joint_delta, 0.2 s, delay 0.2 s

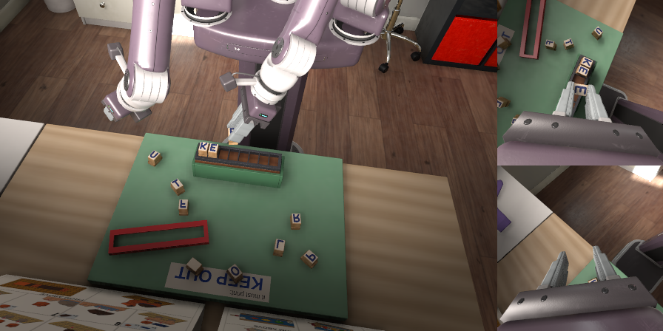R joints 3 9 63 67 145 -71 145, 364 -325 183, -40 -52 -75, -80 61 0, 48. L joints -28 -3 62 84 48 27 90, 379 -66 173, 9 -43 -90, -97 -23 1, 25. Torso joints 698. Base. Camera 899 -1 765, -59 -3 -81, -13 99 5

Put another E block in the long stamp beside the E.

R500499500501500500500500 L495580486423466558422496 B500500500
